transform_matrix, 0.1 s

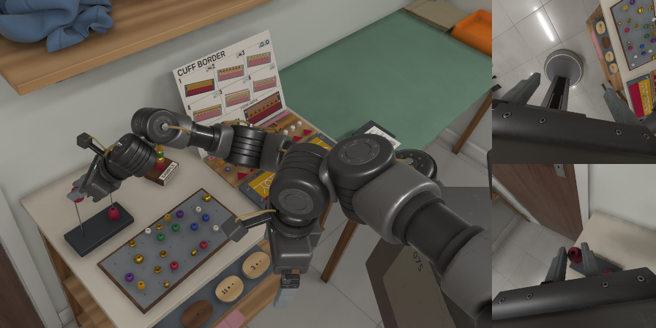R 775 -393 220, 69 -13 -71, -18 -98 0, 25. L 383 -56 446, 0 0 -100, 0 -100 0, 110. Base. Camera 536 291 1060, -15 -67 -73, -99 9 12
right matrix: 0.700 -0.183 0.691 0.775 -0.133 -0.983 -0.126 -0.393 0.702 -0.004 -0.712 0.220; gripper: 0.025
left matrix: 1.000 0.001 0.000 0.383 0.001 -1.000 0.001 -0.056 0.000 -0.001 -1.000 0.446; gripper: 0.110
base: 0.000 0.000 0.000

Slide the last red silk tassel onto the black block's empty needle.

right matrix: 0.696 -0.184 0.694 0.785 -0.133 -0.983 -0.127 -0.395 0.706 -0.004 -0.709 0.213; gripper: 0.019
